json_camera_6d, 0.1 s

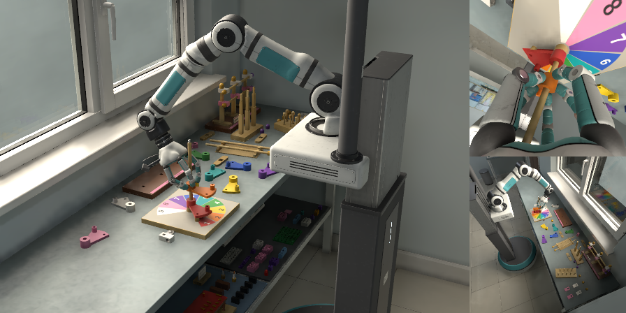R -151 89 2265, 50 85 12, 64 -47 61, 29, tips 0 -19 146, 25 -8 147, 12 17 147, -16 22 147, -24 -8 147. Base. Camera 1865, 0 -91 -41
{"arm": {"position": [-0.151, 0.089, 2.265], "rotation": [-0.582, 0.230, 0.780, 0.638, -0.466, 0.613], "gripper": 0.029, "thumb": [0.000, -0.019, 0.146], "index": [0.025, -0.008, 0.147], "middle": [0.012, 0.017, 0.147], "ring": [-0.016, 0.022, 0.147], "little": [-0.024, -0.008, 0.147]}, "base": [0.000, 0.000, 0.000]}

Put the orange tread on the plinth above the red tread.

{"arm": {"position": [-0.151, 0.114, 2.276], "rotation": [-0.585, 0.225, 0.779, 0.638, -0.465, 0.614], "gripper": 0.014, "thumb": [0.000, -0.014, 0.143], "index": [0.024, -0.008, 0.147], "middle": [0.007, 0.010, 0.143], "ring": [-0.015, 0.021, 0.147], "little": [-0.024, -0.008, 0.147]}, "base": [0.000, 0.000, 0.000]}
